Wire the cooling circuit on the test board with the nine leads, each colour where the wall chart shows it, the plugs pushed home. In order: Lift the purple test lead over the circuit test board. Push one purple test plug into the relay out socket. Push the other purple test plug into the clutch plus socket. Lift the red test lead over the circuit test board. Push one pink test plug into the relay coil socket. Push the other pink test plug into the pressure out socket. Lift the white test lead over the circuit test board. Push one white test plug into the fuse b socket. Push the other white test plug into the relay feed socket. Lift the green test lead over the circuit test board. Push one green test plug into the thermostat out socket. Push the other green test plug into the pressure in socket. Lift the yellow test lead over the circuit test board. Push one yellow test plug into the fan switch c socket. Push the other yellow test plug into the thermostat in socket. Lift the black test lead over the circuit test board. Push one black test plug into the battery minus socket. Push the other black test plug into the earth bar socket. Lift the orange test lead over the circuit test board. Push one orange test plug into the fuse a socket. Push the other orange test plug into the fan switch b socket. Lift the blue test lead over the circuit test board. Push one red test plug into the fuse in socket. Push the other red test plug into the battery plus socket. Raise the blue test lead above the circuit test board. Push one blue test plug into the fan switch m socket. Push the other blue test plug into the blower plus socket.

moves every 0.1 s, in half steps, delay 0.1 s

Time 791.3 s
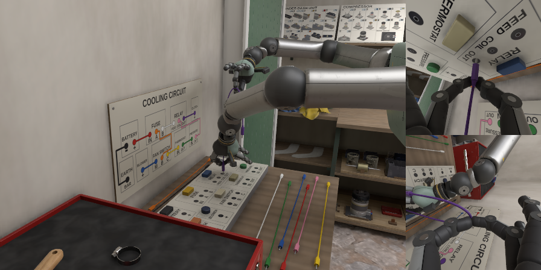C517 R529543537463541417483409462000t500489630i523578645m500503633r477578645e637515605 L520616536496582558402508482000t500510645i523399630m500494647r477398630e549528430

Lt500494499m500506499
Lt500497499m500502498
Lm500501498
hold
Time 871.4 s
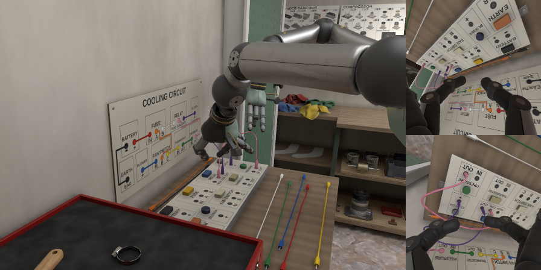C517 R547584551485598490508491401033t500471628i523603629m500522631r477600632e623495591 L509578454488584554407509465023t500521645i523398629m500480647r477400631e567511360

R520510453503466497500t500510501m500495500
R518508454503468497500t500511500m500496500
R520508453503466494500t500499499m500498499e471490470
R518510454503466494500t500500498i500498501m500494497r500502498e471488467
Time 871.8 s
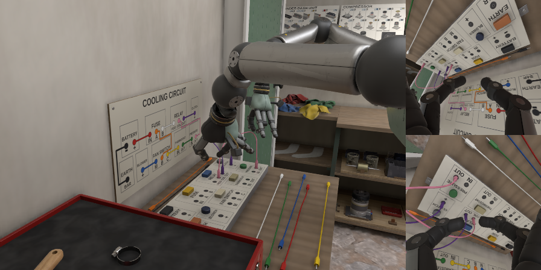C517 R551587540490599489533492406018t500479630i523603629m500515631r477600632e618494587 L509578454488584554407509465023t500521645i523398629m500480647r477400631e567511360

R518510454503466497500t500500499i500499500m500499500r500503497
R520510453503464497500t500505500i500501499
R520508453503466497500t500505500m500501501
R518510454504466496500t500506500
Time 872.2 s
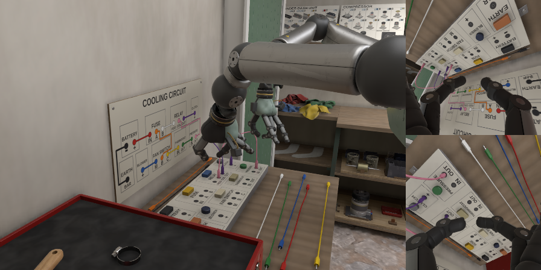C517 R554589530497599490557493418014t500480629i523602630m500512630r477599632e613492581 L508578454488583554407509465023t500521645i523398629m500480647r477400631e567511360

R518512454504466496500t500502499i500498502m500496498r500503498
R518514451503464497500t500501500i500499501m500500501r500503497
R518518454503466497500m500499500r500503497
R518526454503466497500t500501501m500502501
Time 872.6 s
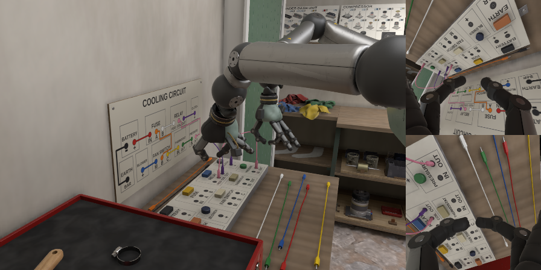C517 R558592519502600493576494436008t500485628i523602630m500511630r477601631e606491573 L508578454488583554407509465023t500521645i523398629m500480647r477400631e567511360

R518540454503466497500
R519554457503468497500e462520450
R515572467503476497500t500501500
R511586480501484499500
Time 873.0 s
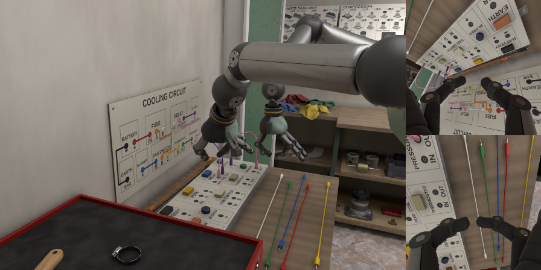C517 R562601509506600496590493457009t500485629i523602630m500512631r477602629e599494564 L508577454488583554407509465023t500521645i523398629m500480647r477400631e567511360

R508588491
R503578500
R504566501
R504548501
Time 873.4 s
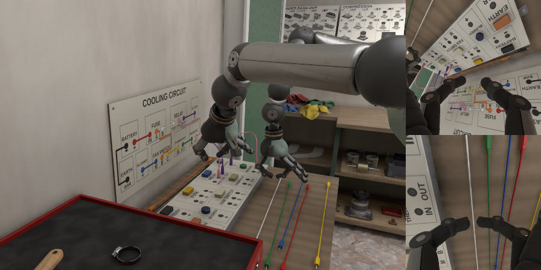C517 R563620506508600498593492463009t500486629i523602630m500512631r477603629e593505559 L508578454488583554407509465023t500521645i523398629m500480647r477400631e567511360

R503524503
R501508501
hold
hold
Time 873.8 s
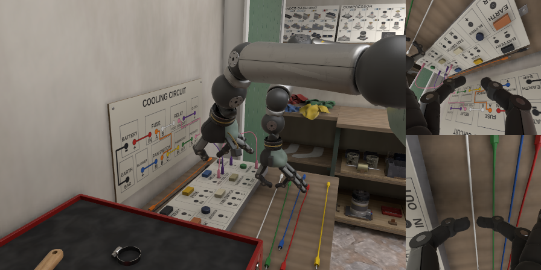C517 R563627506507600497593492463009t500486629i523602630m500512631r477603629e591510558 L508578453488583554407509465023t500521645i523398629m500480647r477400631e567511360

R504512501e497504494
R506526503
R506532503
R504532501
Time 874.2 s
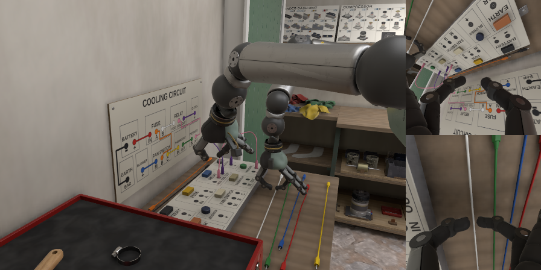C517 R563630506507600497593493463009t500486629i523602630m500512631r477603629e591512558 L509578453488583554407509465023t500521645i523398629m500480647r477400631e567511360

R504526501
R503518503
R501508501
R503504500
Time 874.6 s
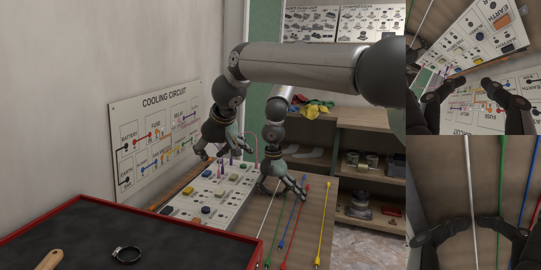C517 R563636506507600497593493463008t500487628i523602630m500512631r477603629e590516557 L508578454488583554407509465023t500521645i523398629m500480647r477400631e567511360

Rt500499501
hold
Rt500500502m500498500
Rt500503502m500495500
R506504500
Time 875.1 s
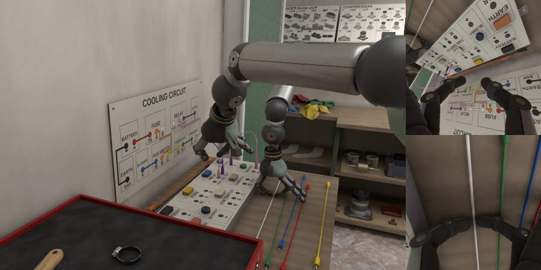C517 R563636506507600498593493463007t500487628i523602630m500512631r477603629e590516557 L508578454488583554407509465023t500521645i523398629m500480647r477400631e567511360

Rt500503501m500495500
Rt500503501m500495500
Rm500495500
R504504501t500503501m500495500
Rt500499500m500499499
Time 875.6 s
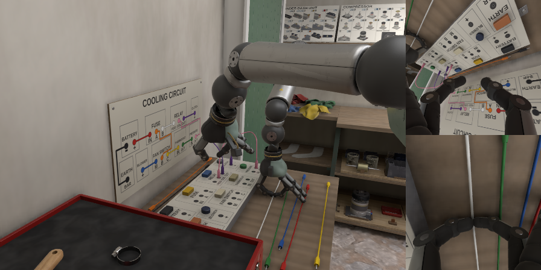C517 R563636506507600497593493463000t500491628i523602630m500506631r477603629e590516557 L509578453488583554407509465023t500521645i523398629m500480647r477400631e567511360

Rt500502499i500498502m500494497r500498502
R504504501t500505497i500495504m500489493r500494505
R504498501t500507496i500494505m500487492
R504494501i500494505r500494505
R504486501i500494505r500494505
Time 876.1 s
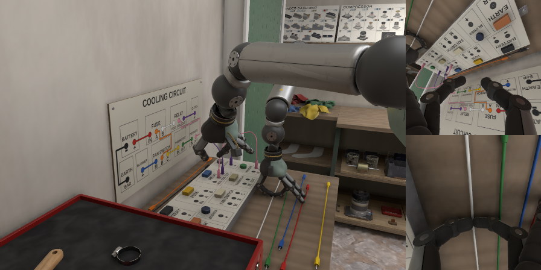C517 R563636506507600497593493463000t500491628i523598633m500506631r477598633e590516557 L508578453488583554407509465023t500521645i523398629m500480647r477400631e567511360

R504478501i500494505r500493505
R508472500i500494504r500493505
R510468498r500493504
R511466497i500497502r500493504
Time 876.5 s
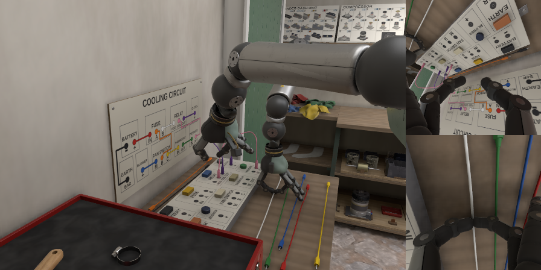C517 R564632506507600497593493463000t500491628i523591639m500506631r477591638e591513558 L508578454488583554407509465023t500521645i523398629m500480647r477400631e567511360

R511466497i500495503r500494503
R514470497r500494503
R508482500i500497502r500495503
Ri500498501r500495502
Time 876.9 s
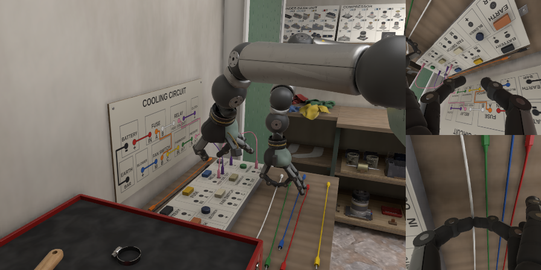C517 R566625505507600497593493463000t500491628i523586642m500506631r477583643e592509559 L508578453488583554407509465023t500521645i523398629m500480647r477400631e567511360

hold
hold
R500472494494508497500i500499500r500499500e506486505
R497442486489516495500i500498501e515474519
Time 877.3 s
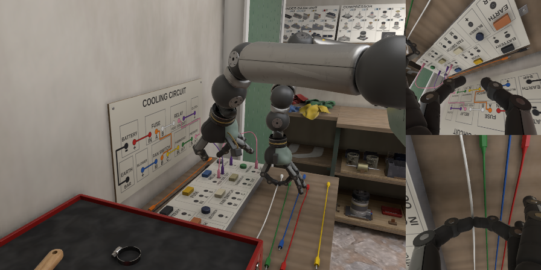C517 R566624505507600497593492463000t500491628i523584643m500506631r477578645e592509560 L508578454488583554407509465023t500521645i523398629m500480647r477400631e567511360

R492418482484522493500i500498501e522470529
R494410480480524492500i500497501e527474536
R491404478478526491500e528472535
R492402476478528491500i500498501
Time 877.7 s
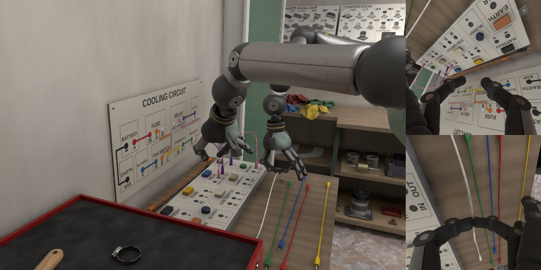C517 R565608501510598485586483451000t500491628i523581644m500506631r477577645e597502566 L509578453488583554407509465023t500521645i523398629m500480647r477400631e567511360

R492402476480526492500i500498501
R492402476480526492500
R492402476478528491500
R492404479478526491500
